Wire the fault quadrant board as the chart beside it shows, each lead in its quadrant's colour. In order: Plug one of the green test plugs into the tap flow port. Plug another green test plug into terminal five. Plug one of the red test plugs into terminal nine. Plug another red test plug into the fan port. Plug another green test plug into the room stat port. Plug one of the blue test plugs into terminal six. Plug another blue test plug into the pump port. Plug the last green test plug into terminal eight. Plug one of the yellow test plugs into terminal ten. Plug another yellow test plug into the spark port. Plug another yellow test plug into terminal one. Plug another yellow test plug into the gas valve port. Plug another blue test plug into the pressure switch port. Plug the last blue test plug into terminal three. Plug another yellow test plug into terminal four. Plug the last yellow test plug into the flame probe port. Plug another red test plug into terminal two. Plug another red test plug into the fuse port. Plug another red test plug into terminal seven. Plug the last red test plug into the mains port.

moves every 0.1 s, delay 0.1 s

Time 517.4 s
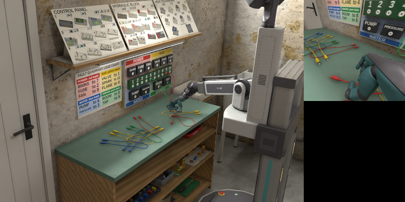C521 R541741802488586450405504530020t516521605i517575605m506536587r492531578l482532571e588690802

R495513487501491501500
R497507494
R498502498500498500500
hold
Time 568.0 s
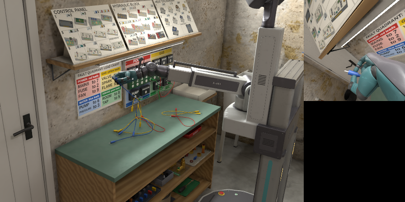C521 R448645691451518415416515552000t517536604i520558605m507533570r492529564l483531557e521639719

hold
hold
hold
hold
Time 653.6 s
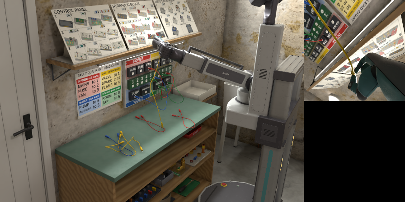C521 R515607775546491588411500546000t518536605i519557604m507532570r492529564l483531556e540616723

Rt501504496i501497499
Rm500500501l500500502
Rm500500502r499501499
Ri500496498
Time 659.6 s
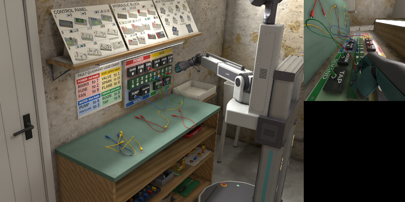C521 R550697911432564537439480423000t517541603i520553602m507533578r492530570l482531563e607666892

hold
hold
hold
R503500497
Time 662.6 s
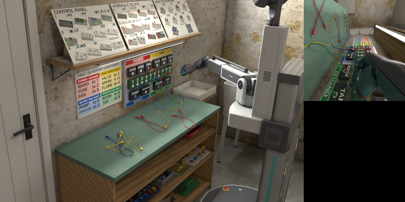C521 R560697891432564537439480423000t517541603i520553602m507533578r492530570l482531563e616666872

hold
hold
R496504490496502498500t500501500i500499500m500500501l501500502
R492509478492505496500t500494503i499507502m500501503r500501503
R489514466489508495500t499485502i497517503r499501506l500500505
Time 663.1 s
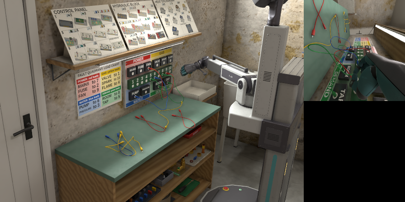C521 R560698889433565536438479424000t517541603i520553602m507533578r492530570l482531563e616666870

R487517459487509494500t499482501i497521503m500501503r499502507l500500505
R486518457486510493500t499486501m499501503r500501504
R486517457485510493500t500492501m499501503r500501502l500501502
R487517457485510493500t500497500m499502505l500501502
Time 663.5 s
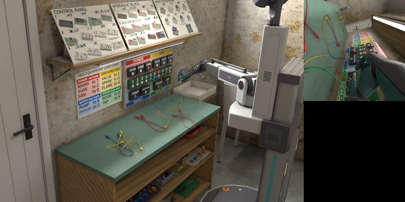C521 R555705873444577531427472438015t516524605i517573605m507534582r491531577l482530568e610669854

R486518457485510493500i500501500m500501503
R486519457485510493500m500501503l500501502
R486518458485510493500
R486518458485510493500
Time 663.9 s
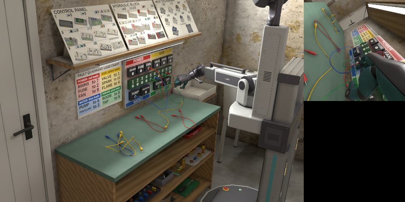C521 R550713854456587521416468456019t516521605i517575605m506536586r491532578l482531570e605673837

R486518458485510494500
R487518458485509494500
R487519458485509493500
R486519458485510493500
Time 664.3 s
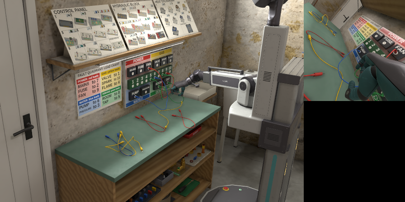C521 R545721836467594506408469477020t516521605i517575605m506536587r491532578l482532570e599677822

R486519458485510493500
R487519458485510493500
R487519459485510493500
R487519459485510494500
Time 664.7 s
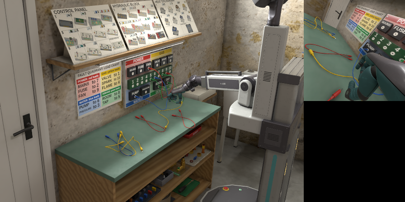C521 R539729817477597489403476497020t516521605i517575605m506536587r491532578l482532570e593682808

R487519458485510494500
R487519458485510493500
R487519459485509493500
R487519459485509493500
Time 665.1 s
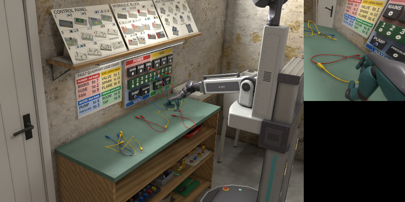C521 R534737798483594471402487516020t516521605i517575605m506536587r491532578l482532570e587687795

R489518462486509494500
R491515469489508495500
R493511478492506497500
R496505489496503498500
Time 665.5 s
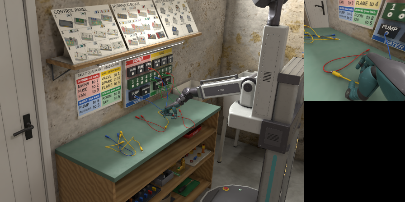C521 R530745782486588455405500530020t516521605i517575605m506536587r491532578l482532570e583693785

hold
R500500501
hold
B500499500
B499492500
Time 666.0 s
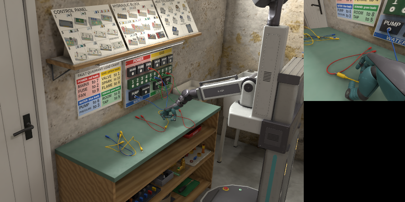C521 R529746778486587452405503532020t516521605i517575605m506536587r491532578l482532570e582694783

B498480500
B498472500
B499476500
hold
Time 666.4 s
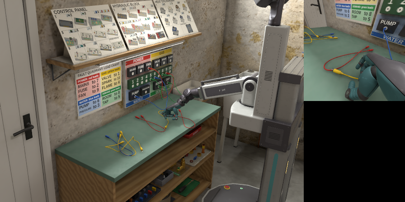C521 R533746784486587452405503532020t516521605i517575605m506536587r491532578l482532570e586694789

R497501498500500500500
R497501497
hold
hold
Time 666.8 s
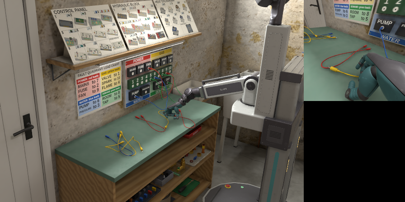C521 R534746786486587452405503532020t516521605i517575605m506536587r491532578l482532570e587694791

hold
hold
R498500499
R493500490499499500500
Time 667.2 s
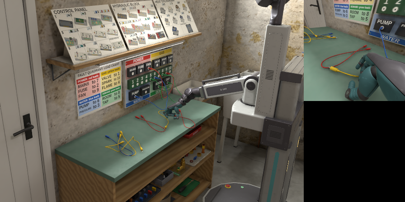C521 R535746786486587452405503532020t516521605i517575605m506536587r491532578l482532570e588694791

R487500481498499499500
R485500478499501500500
R487499480501502501500
R493499488
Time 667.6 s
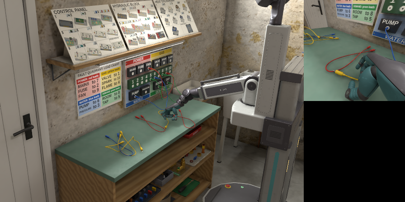C521 R530746780487586451405504532020t516521605i517575605m506536587r491532578l482532570e584694786

R497500496
hold
hold
hold
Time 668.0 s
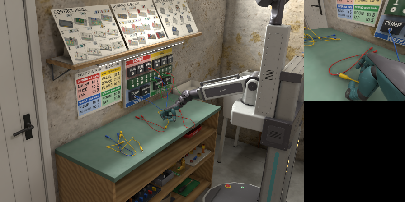C521 R528746776486587452406503533020t516521605i517575605m506536587r491532578l482532570e583694783

hold
R500500502
hold
hold
R500500501
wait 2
R498507495t500503499i500496500
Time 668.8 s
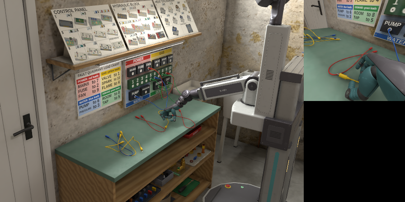C521 R528746777485587452406502533020t516521605i517575605m506536587r491532578l482532570e583694783

R496515488t501504499i501495500
R494518485t501504499i501495500
R494517485t501503500i501495500
R495513488t500502500i500495500
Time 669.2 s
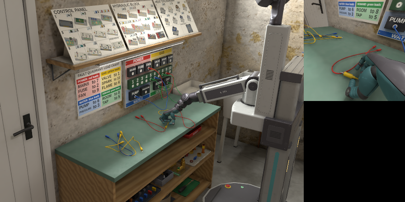C521 R526752771486587452406503533014t517525604i518570605m506536587r491532578l482532570e581698780

R497510492t500502500i500495500
R499509497t500503499i500495499
R499508500t501503500i501495499
R500506501t500503500i500495500
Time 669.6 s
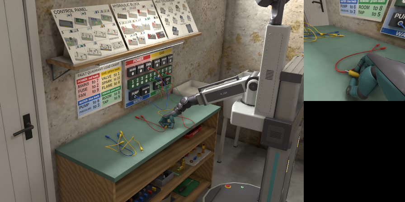C521 R525756768485587452406502533007t517528604i518564604m506536587r491532578l482532570e580702777

Rt500503500i500496500
Rt499503500i500496500
Rt499504500i500496500
Rt499504500
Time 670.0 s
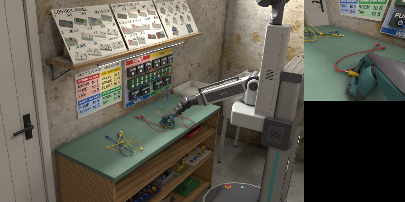C521 R525756768485587452406502533001t519531603i519559603m506536587r491532578l482532570e580703777

R499502501i500501501
Rt499507498i501494497m500500498r500499498l501500499
Rt500514493i503487492m500498496r500499496l501500497
Rt501519489i504482487m500498496l502499496
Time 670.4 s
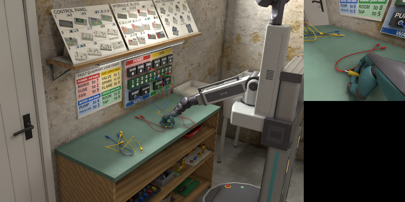C521 R525756768486587452406503533000t519534603i519558603m506536586r491531578l482532569e580703777

Rm500498496r500499496l502499496
R500501500t501516490i504484489m500498496r500499496l502500496
R500497500t500513493i503487492m500499496r500499496l501499496
R499491501t500511494i503489493m501499496r500499496l501499496
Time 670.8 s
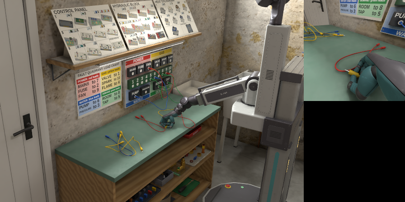C521 R526756768486587452406503533000t519536604i519557603m506533581r492530573l484531564e580703777

R498482501499501501500t499508495i502491494m501499496r500499496l500499496
R496474501498502502500t499503497i501494497m500499496r500499496
R489469499495505503500t499502498i501495498m500499496r500499496l500501498
R481466499492508506500m500500497r500500496
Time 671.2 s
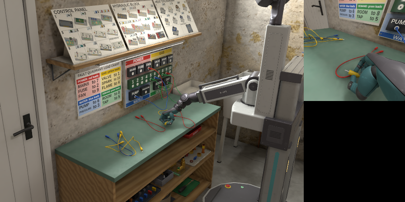C521 R524747768483585451406501535000t519536604i519558604m507532576r492529569l483530559e580697776

R475466498489511508500i501494497l500501501
R472466498488513508500i501494496r500500497
R470464498488514508500t500503497i502493496m500500498r500500497l501500500
R471464498488514508500t500504497
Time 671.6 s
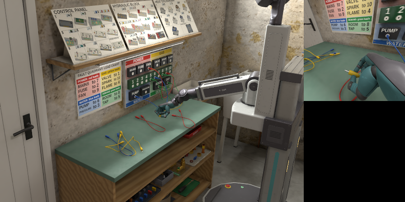C521 R513732767466575443414499550000t518535605i519558604m507532573r492529567l483531559e577690775

R471463497488514508500i502492495m500500497r500500497l501500499
R472461497488515508500t500505497r500500497
R473460497489516507500i500492495
R474459498490516506500
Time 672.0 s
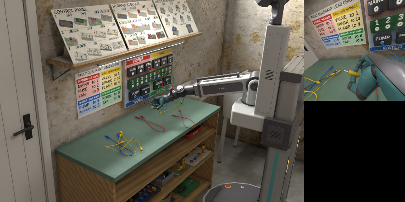C521 R500715765446560441426500567000t519535604i520558604m507532570r492529565l483531557e572683771

R476457498491516506500
R479456498492516506500
R483455497493517505500
R486453497494518505500
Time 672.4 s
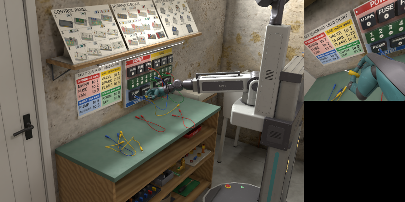C521 R490697764429549449443504582000t519535605i519558604m507532570r492529565l483531557e567672763

R490452498495519505500
R493450498496520505500
R497450499498520505500
R501451499499520505500
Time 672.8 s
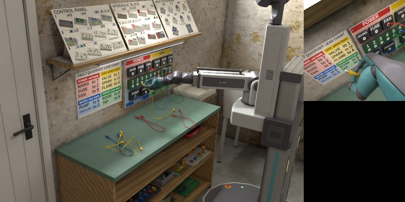C521 R485675763415541467467507594000t519535605i519558604m507532570r492529565l483531557e564658752

R504451499500520505500
R506451499501520506500
R508453499502520506500
R510455499502520506500
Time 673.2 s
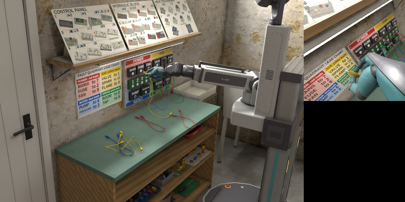C521 R487654763407535492493505600000t519535605i519558604m507532570r492529565l483531557e562644740

R511457500502519506500
R511458500503519506500
R511460500503519506500
R512460500504519507500
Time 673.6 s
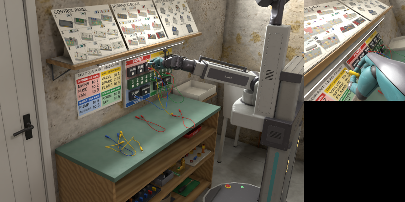C521 R492635762406527519520501598000t519535605i519558604m507532570r492529565l483531557e559632730

R515462503504519507500
R519463507504519507500
R522466513504518508500
R524470519504517508500
